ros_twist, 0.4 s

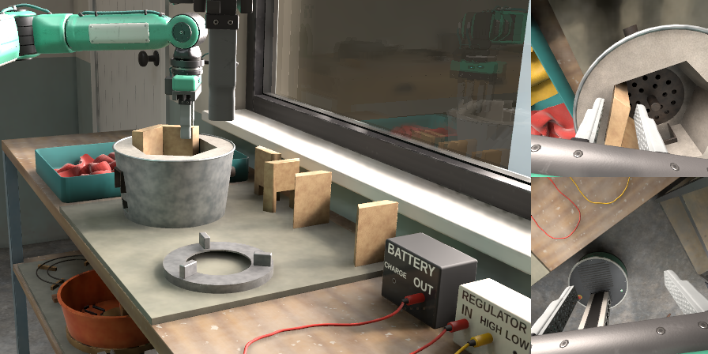R 496 -293 399, 0 0 -100, 0 -100 0, 110. L 438 578 171, 0 0 -100, -10 -100 0, 39. Base. Camera 488 -933 507, 8 96 -28, 100 -7 3

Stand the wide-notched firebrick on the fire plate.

right_twist: {linear: {x: 0.000, y: 0.000, z: 0.000}, angular: {x: 0.00, y: 0.00, z: 0.00}}
right_gripper: {position: 0.110}
left_twist: {linear: {x: -0.001, y: -0.001, z: 0.013}, angular: {x: 0.00, y: 0.00, z: 0.00}}
left_gripper: {position: 0.039}
cmd_vel: {linear: {x: 0.000, y: 0.000}, angular: {z: 0.000}}
